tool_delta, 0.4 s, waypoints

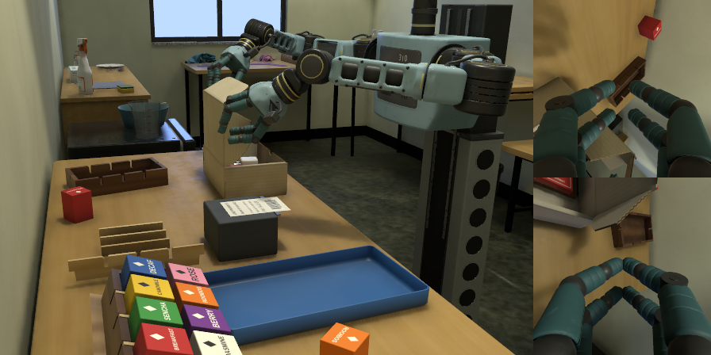R -137 217 1538, -52 62 -58, -64 -74 -22, 0, tips 18 -5 131, 19 7 131, -19 7 131, -19 -6 131. L -74 247 1118, -77 60 20, -63 -74 -22, 14, tips 19 15 131, 19 -15 131, -19 -15 131, -19 15 131. Base. Camera 1234, 0 30 95, 100 -1 0

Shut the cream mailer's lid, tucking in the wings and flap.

R498527580499507500500t500502499i500495498m500496498r500504498 L501500501500500500501t500501500i500500500m500500500r500500500 B500500500
